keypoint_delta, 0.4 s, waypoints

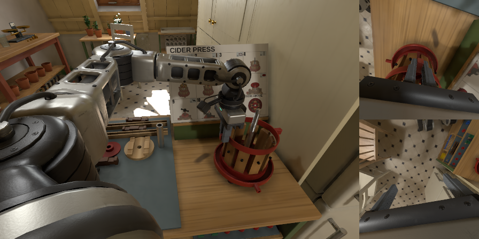R 433 107 -105, 0 100 0, -62 0 78, 110. L 143 371 409, 2 100 0, -14 0 99, 14. Base. Head 52 37. Camera 536, 0 60 80, 100 0 0

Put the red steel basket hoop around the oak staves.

R500500500 L499508499504500487500500514 B500500500
